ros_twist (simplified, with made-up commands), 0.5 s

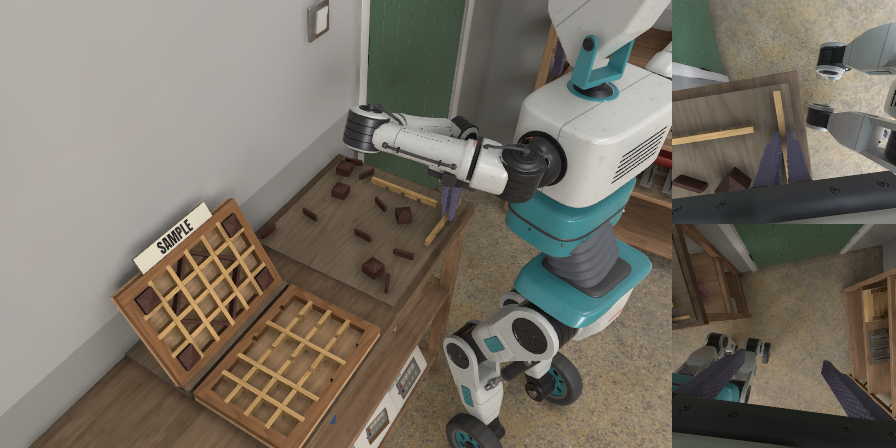R 297 -326 317, 0 0 -100, 0 -100 0, 128. L 290 112 26, 0 0 -100, -95 -31 0, 9. Base. Camera -425 1073 1070, 57 -46 -68, -63 -78 0

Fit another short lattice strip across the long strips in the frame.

right_twist: {linear: {x: 0.000, y: 0.000, z: 0.000}, angular: {x: 0.00, y: 0.00, z: 0.00}}
right_gripper: {position: 0.128}
left_twist: {linear: {x: 0.011, y: 0.051, z: 0.090}, angular: {x: 0.00, y: 0.00, z: 0.15}}
left_gripper: {position: 0.000}
cmd_vel: {linear: {x: 0.000, y: 0.000}, angular: {z: 0.000}}
